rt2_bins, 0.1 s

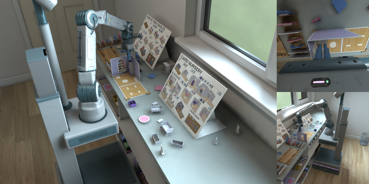R 416 320 858, 0 0 -100, -2 -100 0, 4. Base. Camera -110 -1229 1710, 29 77 -57, 92 -38 -5

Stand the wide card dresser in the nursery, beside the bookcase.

0 128 128 137 128 128 128 239 128 128 128
